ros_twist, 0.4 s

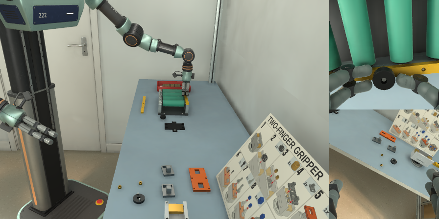R 387 -327 1003, 71 42 -56, 68 -60 41, 126, tips 0 -75 146, 12 74 147, -12 74 147. L 489 543 874, 0 0 -100, -29 96 0, 32, tips 0 25 129, 12 -24 131, -12 -24 131. Base. Camera 989 -798 1406, -39 83 -41, 90 44 3

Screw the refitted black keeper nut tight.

right_twist: {linear: {x: 0.000, y: 0.000, z: 0.000}, angular: {x: 0.00, y: 0.00, z: 0.00}}
right_gripper: {position: 0.126}
right_thumb: {thumb_x: 0.000, thumb_y: 0.000, thumb_z: 0.000}
right_index: {index_x: 0.000, index_y: 0.000, index_z: 0.000}
right_middle: {middle_x: 0.000, middle_y: 0.000, middle_z: 0.000}
left_twist: {linear: {x: 0.000, y: -0.001, z: 0.000}, angular: {x: 0.00, y: 0.00, z: 1.98}}
left_gripper: {position: 0.032}
left_thumb: {thumb_x: 0.000, thumb_y: 0.000, thumb_z: 0.000}
left_index: {index_x: 0.000, index_y: 0.000, index_z: 0.000}
left_middle: {middle_x: 0.000, middle_y: 0.000, middle_z: 0.000}
cmd_vel: {linear: {x: 0.000, y: 0.000}, angular: {z: 0.000}}
